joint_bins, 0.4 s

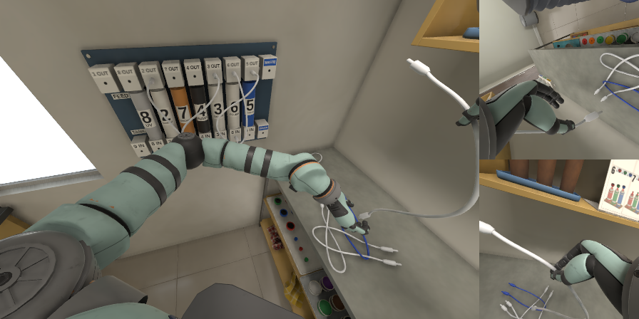R joints 146 71 -109 116 -128 122 -75, 429 -236 1379, 46 10 -88, 20 -98 0, 0, tips 10 34 104, 15 38 104, 6 38 53. L joints 80 25 -76 97 -97 36 71, 398 -182 1109, 55 -69 -47, 83 47 30, 36, tips 13 -15 105, 18 -64 105, 3 -64 106. Torso joints 364. Base. Head 20 40. Camera 87 28 1502, 70 26 -66, 34 -94 -1

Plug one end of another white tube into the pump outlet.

128 128 128 128 128 128 128 0 128 128 128 128 128 128 128 128 128 125 106 129 91 145 133 93 82 128 124 128 128 132 128 128 132 128 128 128 128 128 128 128
